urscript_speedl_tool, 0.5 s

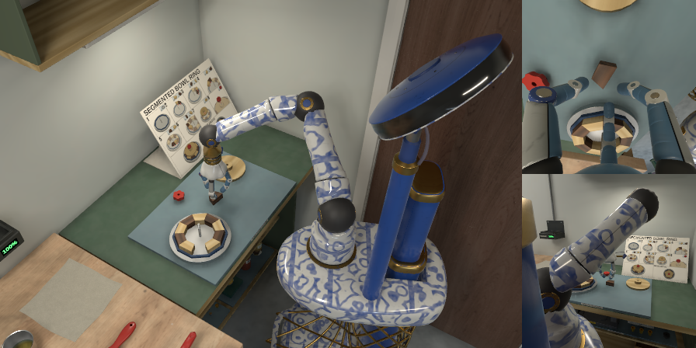R -166 1301 1226, 0 100 -1, 77 -1 -64, 41, tips 0 -41 146, 19 11 146, -19 11 146. Base. Camera 1380, 0 70 71, 100 1 0

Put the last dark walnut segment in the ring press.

speedl(in_tool([0.009, -0.008, 0.008, 0.01, 0.01, -0.01]), a=5)
rq_move(181)
set_thumb([0.000, 0.000, 0.000])
set_index([0.000, 0.000, 0.000])
set_middle([0.000, 0.000, 0.000])
set_base([0.000, 0.000, 0.000])
